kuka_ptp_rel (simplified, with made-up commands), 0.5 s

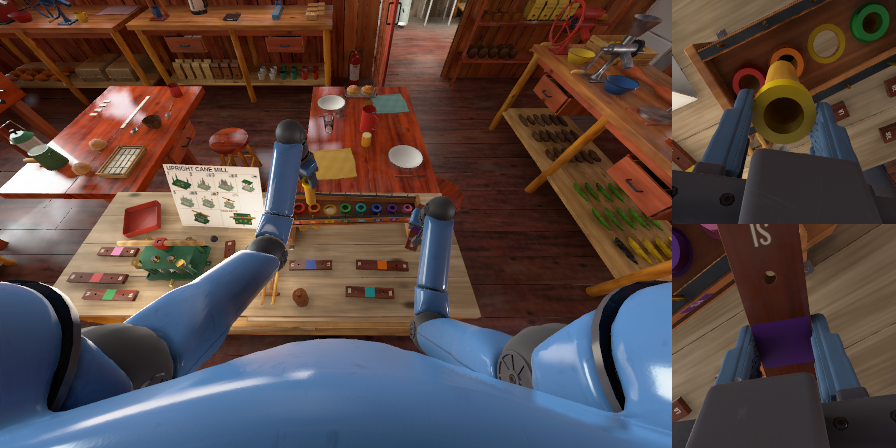R joints 11 9 106 -1 -95 11, 542 -305 1032, 33 -7 -94, -36 -93 -5, 41. L joints -10 39 83 3 -110 -26, 660 101 1153, 18 -9 -98, -60 -80 -4, 47. Torso joints 832. Base. Head 0 57. Camera 100 0 1744, 54 0 -84, 0 -100 0

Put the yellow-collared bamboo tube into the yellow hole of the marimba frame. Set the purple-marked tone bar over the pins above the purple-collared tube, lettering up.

R: PTP_REL {A1 -5.25, A2 13.68, A3 -12.14, A4 0.27, A5 -9.39, A6 -8.17}
R: GRIP(31.6)
L: PTP_REL {A1 -5.27, A2 3.15, A3 -12.73, A4 1.37, A5 7.15, A6 -1.75}
L: GRIP(36.7)
